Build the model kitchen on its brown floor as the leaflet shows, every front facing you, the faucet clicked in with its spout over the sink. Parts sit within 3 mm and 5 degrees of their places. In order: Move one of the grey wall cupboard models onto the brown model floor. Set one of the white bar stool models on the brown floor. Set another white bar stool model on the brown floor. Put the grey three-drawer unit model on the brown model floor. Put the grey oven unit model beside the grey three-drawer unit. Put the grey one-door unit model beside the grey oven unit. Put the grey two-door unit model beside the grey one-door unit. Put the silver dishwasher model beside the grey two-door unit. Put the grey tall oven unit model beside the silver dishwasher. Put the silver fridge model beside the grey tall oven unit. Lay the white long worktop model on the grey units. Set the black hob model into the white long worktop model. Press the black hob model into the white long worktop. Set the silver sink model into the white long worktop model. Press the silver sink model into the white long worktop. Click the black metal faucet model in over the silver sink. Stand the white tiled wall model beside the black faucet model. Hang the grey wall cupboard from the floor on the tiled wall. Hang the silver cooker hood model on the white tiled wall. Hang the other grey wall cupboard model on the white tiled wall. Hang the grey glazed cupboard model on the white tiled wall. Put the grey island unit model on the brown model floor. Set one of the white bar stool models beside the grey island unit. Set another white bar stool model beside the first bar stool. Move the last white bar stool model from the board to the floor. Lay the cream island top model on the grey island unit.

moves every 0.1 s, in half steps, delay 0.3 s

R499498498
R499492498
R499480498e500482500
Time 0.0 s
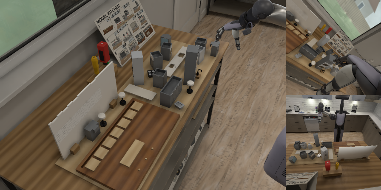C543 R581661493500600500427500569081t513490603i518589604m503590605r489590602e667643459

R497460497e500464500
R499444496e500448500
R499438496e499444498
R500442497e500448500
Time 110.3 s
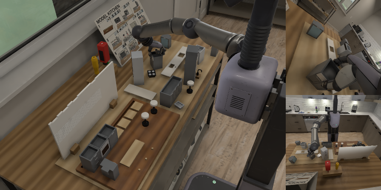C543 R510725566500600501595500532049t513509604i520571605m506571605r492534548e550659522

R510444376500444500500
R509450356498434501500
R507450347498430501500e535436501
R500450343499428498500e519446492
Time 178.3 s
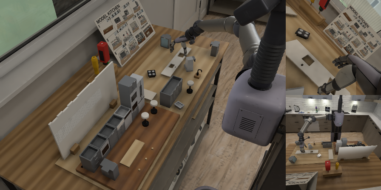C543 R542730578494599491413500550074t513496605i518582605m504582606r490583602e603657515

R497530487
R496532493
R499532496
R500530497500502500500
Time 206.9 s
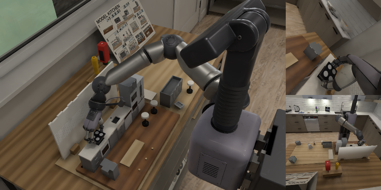C543 R448711417501600499452500412045t513510604i520567605m505568605r492536547e522642461

R500508497
R500508497
R500508497
hold
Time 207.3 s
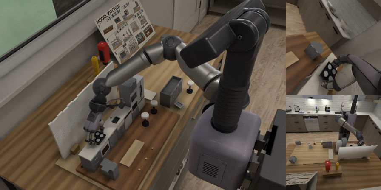C543 R448713417501600499452500412045t513510604i520567605m505568605r492536547e522643462

hold
R502500499
hold
hold
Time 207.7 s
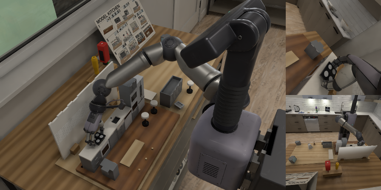C543 R448715417502600499452500412045t513510604i520568605m505568605r492536547e521644461

Rt502515498m499493499
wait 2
Rt501508500i500496500m500496500
Rt499500500i500499500m501500500
Rt500498500i500501500m501501500
Rt500497500i500503500m500503500
Rt500496500i500504500m500504500
Rt500494500i500506500m500507500r500499502
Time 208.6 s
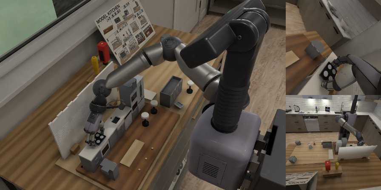C543 R448715417501600499452500412047t513509605i520569605m505569606r492536547e521644462

Rt500496500m500507500r500499504
Rm500506500r500499504
Rr500499505
Rr500499505
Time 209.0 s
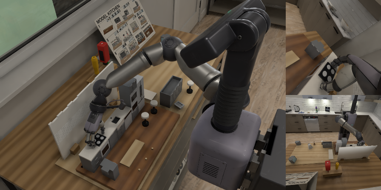C543 R448715417501600499452500412057t513504605i520574605m505574605r492535548e521644462

hold
hold
R500486497m500499500r500500501
R500474497
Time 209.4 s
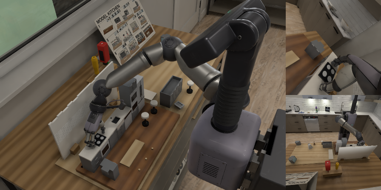C543 R448715417501600499452500412061t513503605i520575605m505578605r492534554e521644462

R500464497m500498500e507488502
R500464497e507490502
R500474497
hold
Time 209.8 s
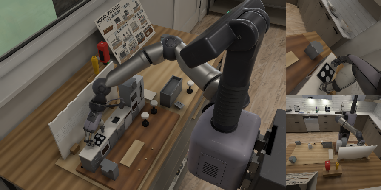C543 R448712417501600499452500412061t513503605i520575605m505577605r492534555e522643462

hold
hold
B499499500
B495493500
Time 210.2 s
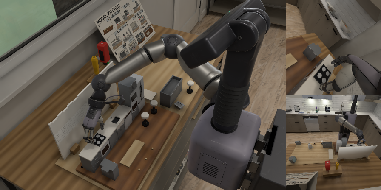C543 R448708417501600499452500412060t513503605i520576605m505576605r492534555e522642462

B488483500
R506498500500500500500 B480471500
R511496504 B473460500
B468452500
B465449500
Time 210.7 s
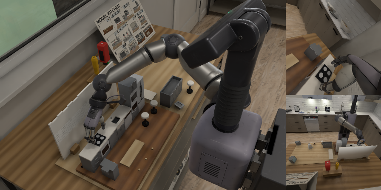C543 R450709417502600499452500412060t513503605i520576605m505576605r492534555e526642463

B465450501
B468454501
B473461500
B480471500
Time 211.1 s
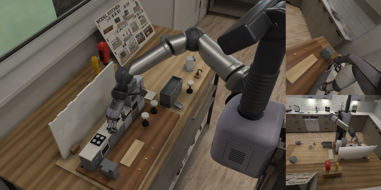C543 R471708428502600499452500412060t513503605i520576605m505576605r492534555e546642474

B488483500
hold
hold
hold
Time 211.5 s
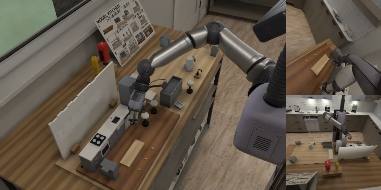C543 R490708438501600499452500412060t513503605i520576605m505576605r492534555e564642483

hold
hold
hold
hold
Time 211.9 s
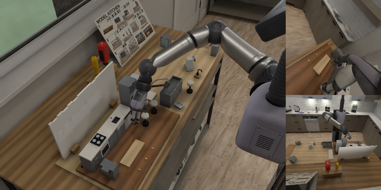C543 R490709438502600499453500412060t513503605i520576605m505576605r492534555e565642483

hold
R517504504501502502500t500505500i500495500m500495500
R539510514503506503500
R569520528504512507500i500495500m500495500
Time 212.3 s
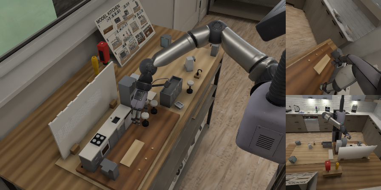C543 R491708438502600499452500412060t513503605i520576605m505576605r492534555e565642483

R592528540505516509500t500501500i500499500m500499500
R609536554506522510500t500507500i500497500m500496500r500500499
R617540566508528509500t500502500i500499500m500498500r500500501
R611542579508530509500t500505500i500497500m500496500r500500499
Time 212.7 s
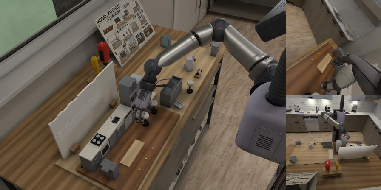C543 R496710441500600500450500414052t513507605i520571605m505571605r492534555e570640486

R604542588508530509500t500499500i500499500m500500499r500500501e625504527
R590542599509526511500i500501500m500501500
R579542609511520509500i500501500
R563540612509512508500
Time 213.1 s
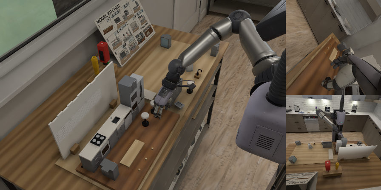C543 R517718454493600506435500424045t513511605i520568605m505568605r492534555e596637495

R551538606510506505500
R537530587508502504500
R526522562508500504500
R513510534
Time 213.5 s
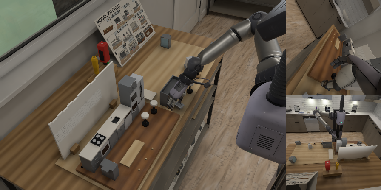C543 R530724471488599511427499431047t513510605i520569605m505569605r492534556e612643497

R504504515
hold
hold
hold
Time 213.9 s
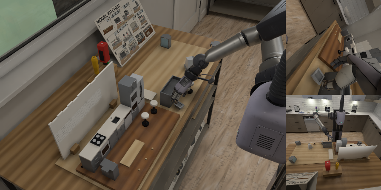C543 R535729484486598515427500432047t513510605i520569605m505569605r492534556e622651497

hold
hold
R497498497
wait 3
R500510500
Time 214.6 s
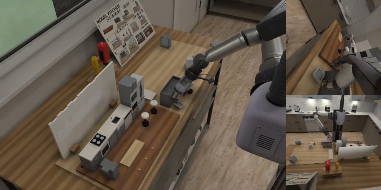C543 R535729484486598516427500432047t513510605i520569605m505569605r492534556e622651497

R500520500
R500530500
R500532500
R500532500
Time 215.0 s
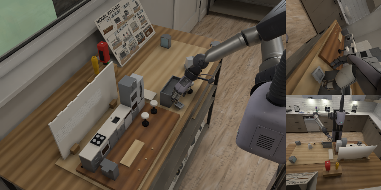C543 R535730484486598516427500432047t513510605i520569605m505569605r492534556e621651497

R500532500
R500530500498500501500
R500528497
R500518497
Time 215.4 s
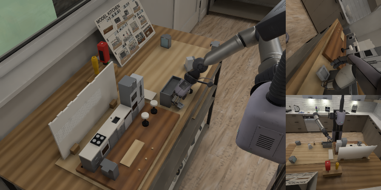C543 R535736485486598516427500432047t513510605i520569605m505569605r492534556e618651497

hold
hold
Rt500504500i500496500m500496500
Rt500505500i500495500m500495500
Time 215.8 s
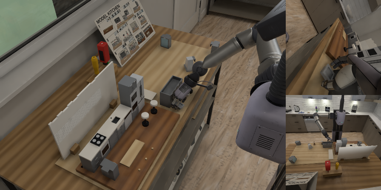C543 R535740485486598515427499432047t513510605i520569605m505569605r492534556e616653498

Ri500495500m500495500
Rt500504500i500495500m500495500
R499500498t500504500i500495500m500495500
Rt500504500i500495500m500495500
Rt500505500i500495500m500495500
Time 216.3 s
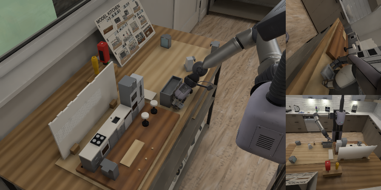C543 R535740485485598515427499432039t513514605i520565605m505565605r492534556e616653498

Rt500505500i500495500m500495500
Rt500502499i500498499m500498499
Rt500508498i499496499m500497498r500500498
Rt501514497i499494499m500495498
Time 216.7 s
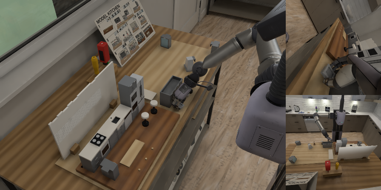C543 R535740485485598515427499432029t513517605i520559606m505559606r492534556e616653498

Rt501516497i499494499m500494498r500500497
Ri499493498m500493498
Ri499492498r500500498
Rm499492498r500500498
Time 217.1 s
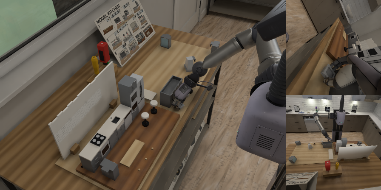C543 R535740485485598515427499432028t513519604i520559606m505559605r492534554e616653498

Rr500500498
hold
Rt501515496r500500498
hold
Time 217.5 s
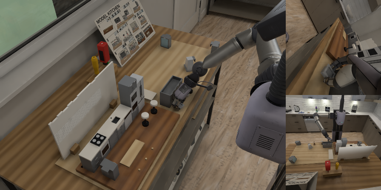C543 R535740485485598515427499432027t513518605i520558605m505558605r492534551e616653498

hold
R500480497r500501498
R499458493500504500500
R492430475500518500500
R487414456502532499500e497420487
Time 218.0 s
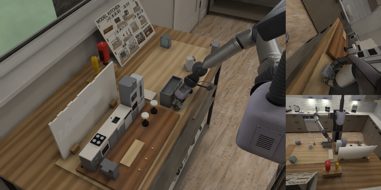C543 R535740485485598515427499432027t513519604i520558605m505558605r492534549e616653498

R483414449502538499500r500501499e468386478
R484426450499538498500e469402476
R485438458497536500500e497456487
R483440459497538500500
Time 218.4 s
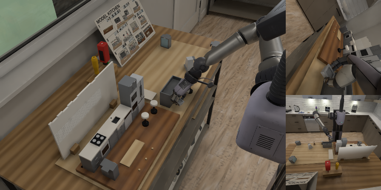C543 R533729481487598517419500441027t513519604i520558605m505558605r492535548e617646497

R474426457498548501500
R464410452500560500500
R449400452500568500500
R440396457500572500500
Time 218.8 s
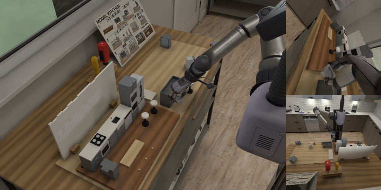C543 R531717473492598519408500460027t513519604i520558605m505558605r492536547e616635494

R432396469498572501500
R428394477500570503500
R427396486500564503500
R431404490500558503500
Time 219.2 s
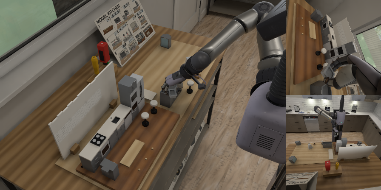C543 R521698465501598521400500505027t513519604i520558605m505558605r492536547e604625491

R444422493500546500500
R459442495500534500500
R476466497500518500500
hold
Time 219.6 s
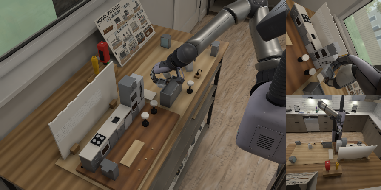C543 R510683464507598519407499537027t513519604i520558605m505558605r492536547e594615482

hold
hold
hold
B501501500
